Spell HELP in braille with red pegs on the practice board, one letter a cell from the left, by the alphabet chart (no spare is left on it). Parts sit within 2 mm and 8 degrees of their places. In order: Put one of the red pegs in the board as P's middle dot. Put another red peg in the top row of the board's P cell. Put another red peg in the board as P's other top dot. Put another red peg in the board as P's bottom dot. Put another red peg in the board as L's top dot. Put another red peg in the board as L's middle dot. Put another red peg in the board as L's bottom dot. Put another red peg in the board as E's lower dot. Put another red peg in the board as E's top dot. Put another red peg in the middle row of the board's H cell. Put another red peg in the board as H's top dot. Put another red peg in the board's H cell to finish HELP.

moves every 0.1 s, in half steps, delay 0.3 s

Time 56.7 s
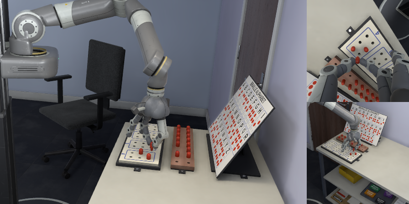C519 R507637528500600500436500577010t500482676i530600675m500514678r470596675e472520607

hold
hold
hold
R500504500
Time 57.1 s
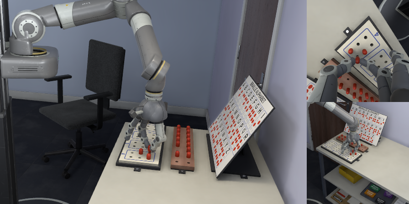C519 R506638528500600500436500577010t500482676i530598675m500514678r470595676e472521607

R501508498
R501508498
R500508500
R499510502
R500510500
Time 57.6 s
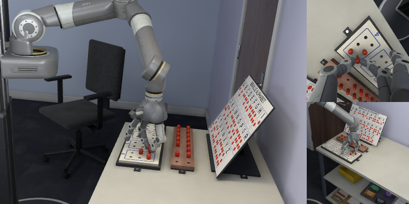C519 R507639528500600500436500577010t500482676i530598675m500514678r470595676e473522606

R500510500
R500508500t500506498m500491497
R500504500t500499500m500499500
R500502500t500498500m500501500
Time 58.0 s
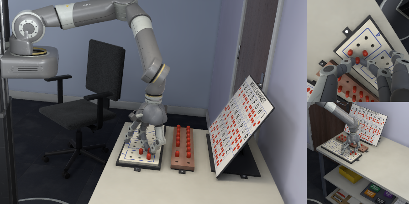C519 R506642528500600500436499577010t500482676i530598675m500514678r470595676e473523606

R500502500t500497500m500502500
Rt500496500m500503500
Rt500494500i500508496m500506500r500508496
Rt500496500i500516491r500517491
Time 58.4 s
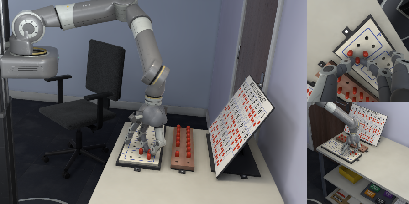C519 R506643528500600500436500577013t500480676i530598675m500516679r470595676e473524606

Rt500498500i500516490r500517491
Ri500512492r500516489
R500494500i500509493r500514489
R500484500i500509493r500511491
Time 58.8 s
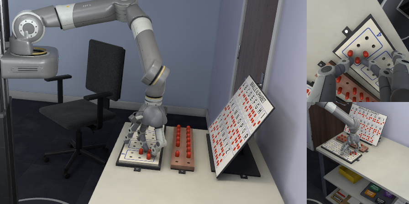C519 R507643528500600500436500577023t500475676i530609670m500521678r470606671e473524606

R500474500i500508493
R504466500r500504497
R513468500i500503497
R524478501i500503497
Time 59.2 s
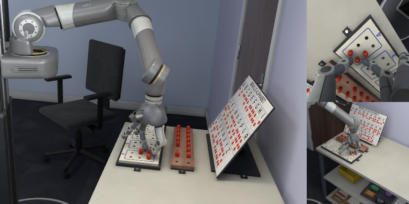C519 R506641528500600500436500577024t500475676i530621660m500522679r470622659e473522606

R547488501
R565496500i500504496
R577500499
R579500500
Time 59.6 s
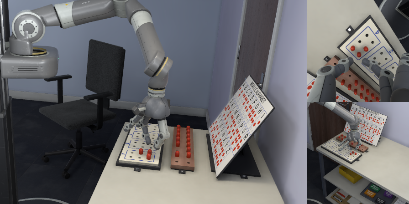C519 R511635528500600500436500577024t500475676i530622660m500522679r470625657e473521606

R563504500
R542512501499500497500
R524524501
R512532499
